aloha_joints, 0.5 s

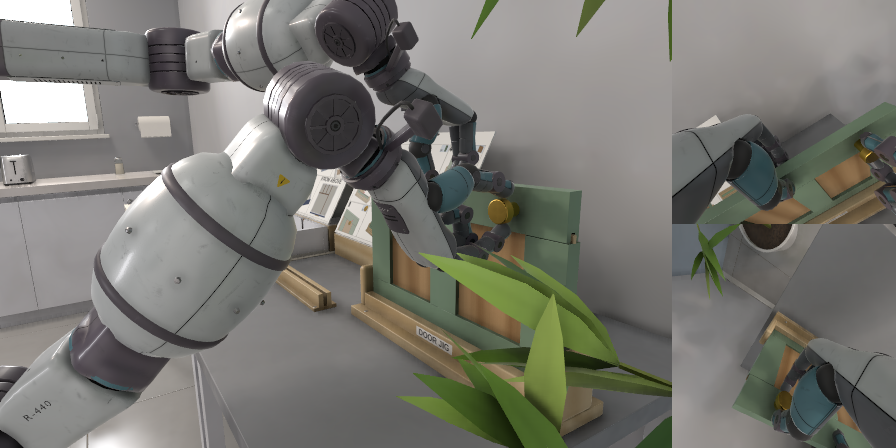R joints 33 2 19 118 16 -87 167, 745 -370 240, 100 3 0, 0 9 -100, 17, tips 20 31 153, 23 80 154, 9 56 79. L joints 101 4 -90 78 50 -79 79, 783 -236 256, 3 -3 -100, -100 0 -3, 14, tips 22 -39 153, 30 -74 155, 5 -74 154. Torso joints 539. Base. Camera 347 -731 342, 45 87 -21, 88 -47 -4
[1.762, 0.068, -1.568, 1.368, 0.875, -1.372, 1.386, 0.12, 0.022, -0.039, 0.153, 0.030, -0.074, 0.155, 0.005, -0.074, 0.154, 0.570, 0.039, 0.329, 2.057, 0.288, -1.517, 2.916, 0.14, 0.020, 0.031, 0.153, 0.023, 0.080, 0.154, 0.009, 0.056, 0.079, 0.539, 0.000, 0.000, 0.000]

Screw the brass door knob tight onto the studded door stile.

[1.763, 0.069, -1.567, 1.370, 0.875, -1.371, 1.385, 0.00, 0.024, -0.061, 0.146, 0.029, -0.058, 0.149, 0.005, -0.068, 0.151, 0.417, 0.244, -0.038, 2.049, -0.434, -1.172, 2.665, 0.16, 0.020, 0.029, 0.153, 0.023, 0.083, 0.154, 0.009, 0.055, 0.083, 0.539, 0.000, 0.000, 0.000]
